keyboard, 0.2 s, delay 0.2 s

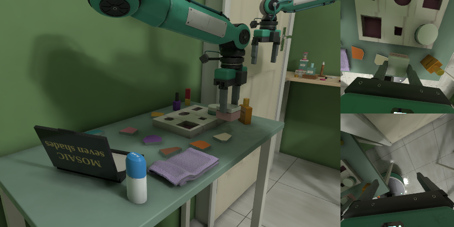R 389 108 1053, 0 100 0, 85 0 52, 110. L 185 219 748, 2 100 0, 71 -1 71, 54. Camera 304, 0 31 95, 100 -1 0

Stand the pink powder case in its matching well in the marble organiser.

L> a44 r4 s1 q1 x6
